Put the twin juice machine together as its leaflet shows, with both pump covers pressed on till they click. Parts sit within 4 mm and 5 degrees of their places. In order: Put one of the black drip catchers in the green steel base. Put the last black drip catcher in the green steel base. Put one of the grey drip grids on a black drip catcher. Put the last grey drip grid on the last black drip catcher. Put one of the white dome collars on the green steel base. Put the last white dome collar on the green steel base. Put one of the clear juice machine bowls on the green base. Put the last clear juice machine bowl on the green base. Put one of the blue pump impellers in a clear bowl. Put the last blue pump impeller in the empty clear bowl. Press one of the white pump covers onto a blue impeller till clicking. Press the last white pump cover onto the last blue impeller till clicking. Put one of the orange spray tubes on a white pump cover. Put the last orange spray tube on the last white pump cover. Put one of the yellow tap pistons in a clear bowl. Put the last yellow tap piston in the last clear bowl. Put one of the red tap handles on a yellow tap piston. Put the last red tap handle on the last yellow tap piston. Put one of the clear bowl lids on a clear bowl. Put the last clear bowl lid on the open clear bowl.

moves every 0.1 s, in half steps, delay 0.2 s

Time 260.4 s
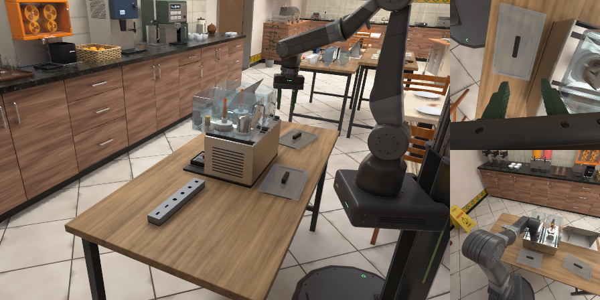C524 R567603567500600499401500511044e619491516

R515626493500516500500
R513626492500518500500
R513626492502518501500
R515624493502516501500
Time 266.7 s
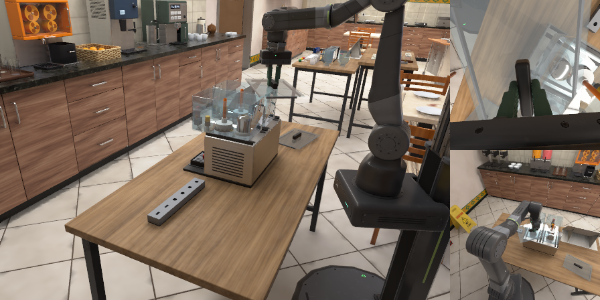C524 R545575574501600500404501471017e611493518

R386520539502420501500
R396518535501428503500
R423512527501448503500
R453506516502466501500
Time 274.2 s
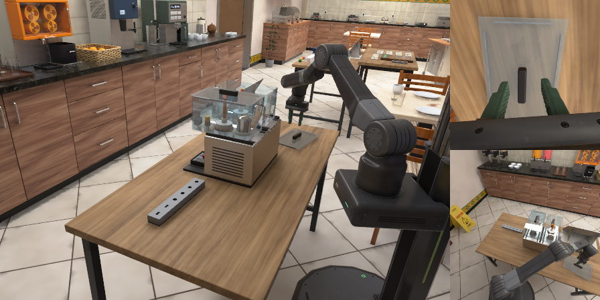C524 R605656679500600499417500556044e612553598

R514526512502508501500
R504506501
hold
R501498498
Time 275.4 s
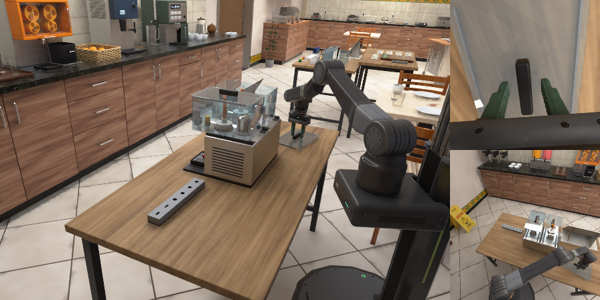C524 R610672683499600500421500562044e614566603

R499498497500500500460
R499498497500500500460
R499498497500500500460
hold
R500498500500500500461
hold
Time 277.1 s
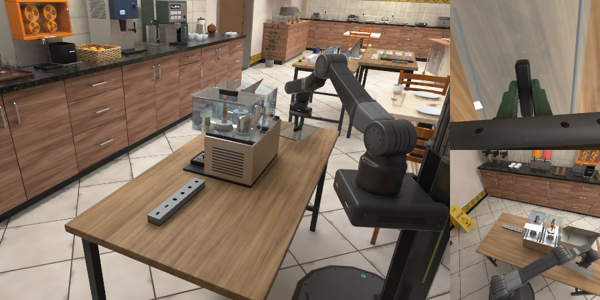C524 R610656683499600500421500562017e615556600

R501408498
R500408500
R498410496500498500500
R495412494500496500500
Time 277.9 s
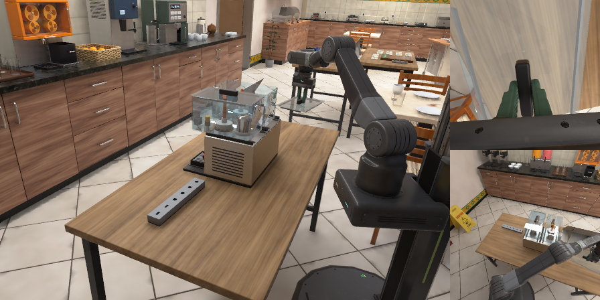C524 R608617682499600500418500557017e616539591

R451400462500468500500
R441402455500462500500
R432404451500458500500
R428406449500454500500
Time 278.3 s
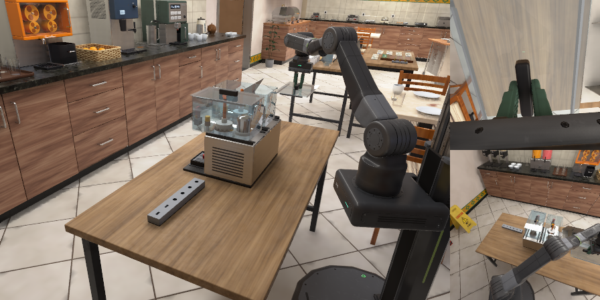C524 R597596674500600500407500537017e612529583

R430408447500454500500
R428410446500454500500
R423420443500450500500
R416432438500446500500
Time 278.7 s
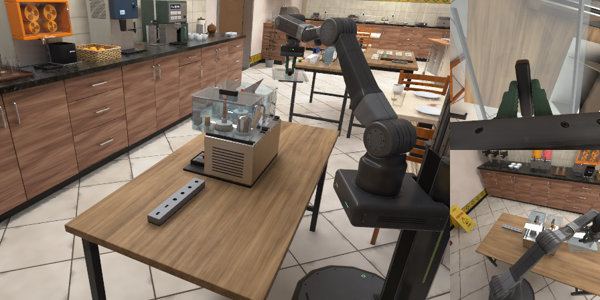C524 R582576663500600500400500503017e606522574

R409452431500442500500
R403474429500438500500
R400498427500436500500
R400516427500436500500
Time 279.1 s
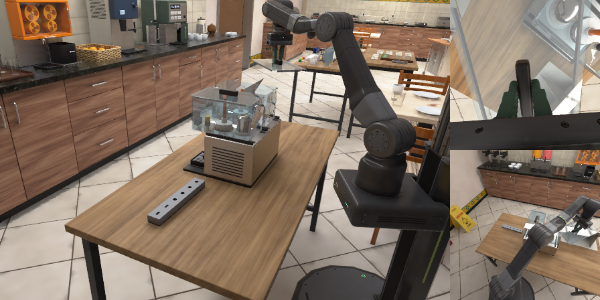C524 R562566649500600500408500460017e599518564

R403528426500438500500
R406532428499438502500
R415536437499444502500
R428540446500454500500
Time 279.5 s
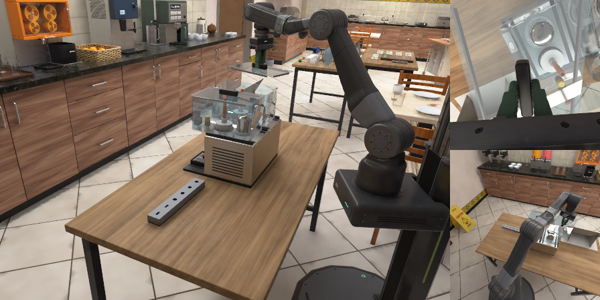C524 R543571635500600500433500426017e593516557

R456540465500472500500
R484534484499488502500
R501520496
R504504498502500501500
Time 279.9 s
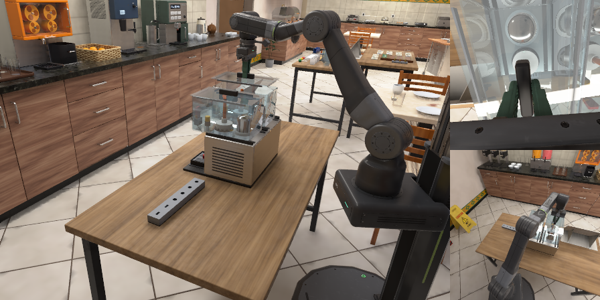C524 R529581626500600500458500409017e586517552

hold
R502496497
hold
R501502498
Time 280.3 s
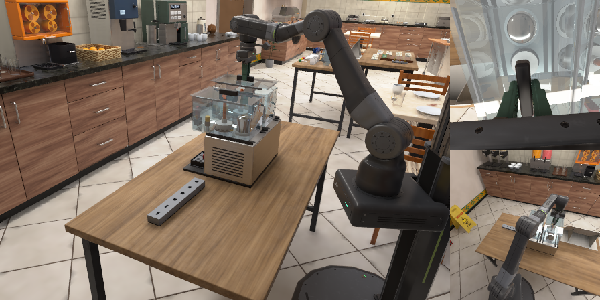C524 R530582626500600500458500409017e586517552

R502506497
R502508497
R504506498
R504508498
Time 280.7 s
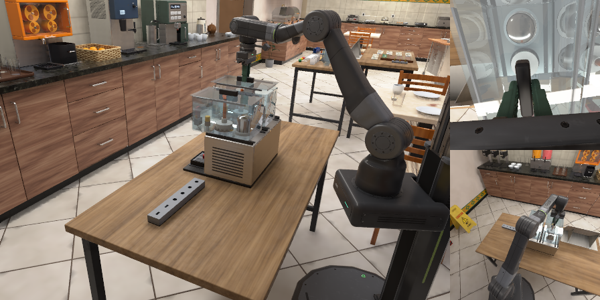C524 R530584626500600500458500409017e586517552

R501508498
R501508498
R502508497
R502508497
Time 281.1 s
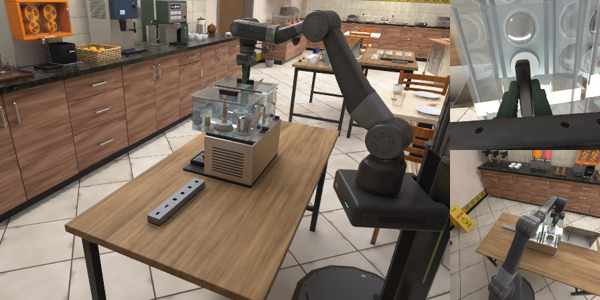C524 R530586626500600500458500409017e586517552

R502510497
R502506497498500499500
hold
hold
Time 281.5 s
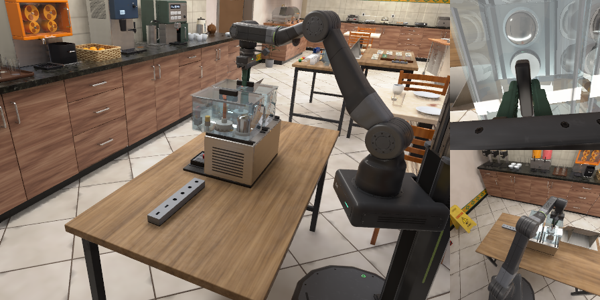C524 R530588626500600500457500410018e586518553

R501496498500500500500
hold
hold
hold
R502498497500500500513
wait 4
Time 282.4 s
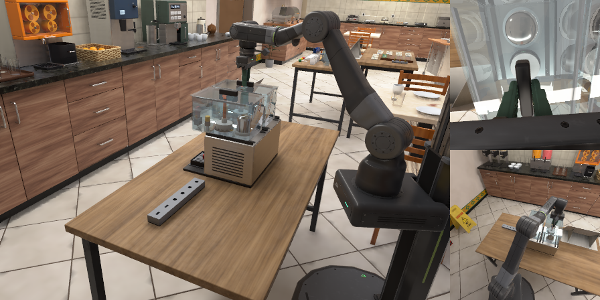C524 R530588626500600500457500410019e585518553

hold
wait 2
R506470495500500500540
R513444485500500500540
R530428463500500500540
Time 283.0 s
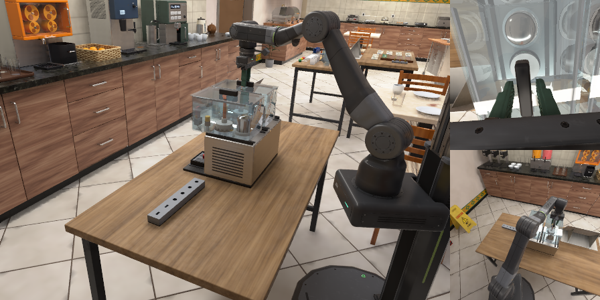C524 R530586626500600500457500410030e586517552

R548428443500500500540
R555430438500500500526
R551438443
R539452457
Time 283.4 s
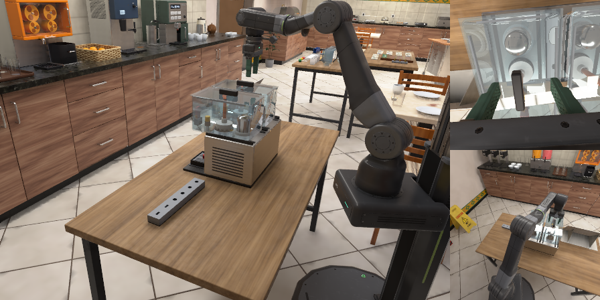C524 R539571616500600500457500410070e595506543

R529466469
R517482482
hold
R501498498
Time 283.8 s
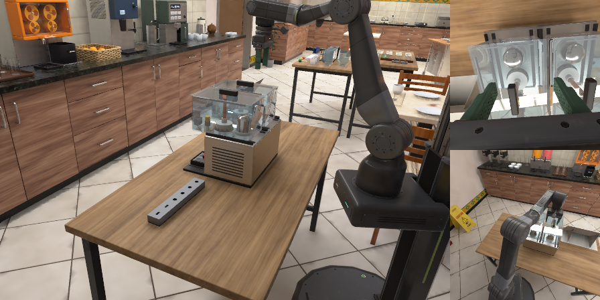C524 R545564609500600500457500410080e602501537

hold
hold
hold
hold
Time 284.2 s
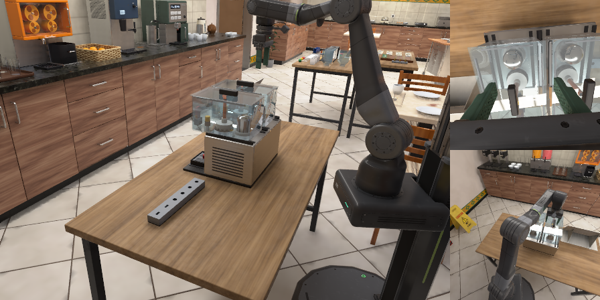C524 R545563609500600499457500410080e602501537

hold
hold
hold
hold
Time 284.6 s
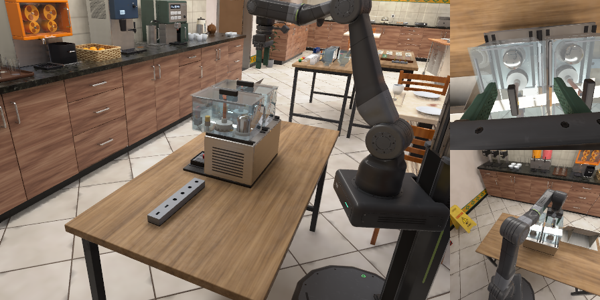C524 R545563609500600499457500410080e602501537

hold
hold
hold
hold
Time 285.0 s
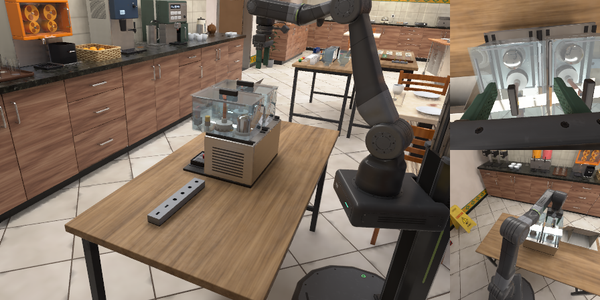C524 R545563609500600499457500410080e602501537

done
